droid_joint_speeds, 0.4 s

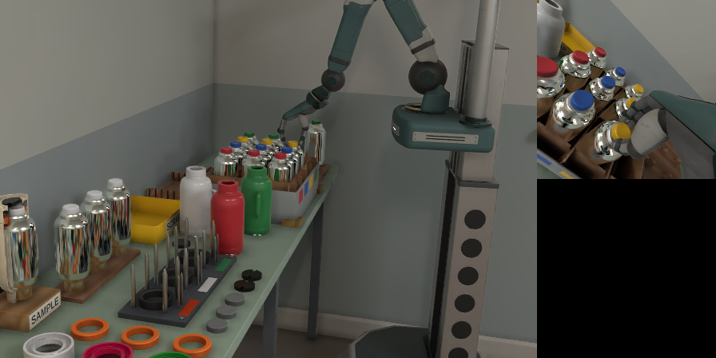R joints 10 22 143 -23 0, 460 -57 190, 1 0 -100, 98 -18 1, 27, tips 14 25 124, 24 66 125, 6 68 125. Torso joints 719. Base. Camera 360 2149 689, 8 -96 -27, -100 -9 4

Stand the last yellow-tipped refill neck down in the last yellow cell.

[0.00, -0.06, 0.01, 0.05, 0.00, 0.64, -0.005, -0.050, 0.010, 0.003, 0.031, 0.005, 0.000, 0.030, 0.006, 0.000, 0.000, 0.000, 0.000]
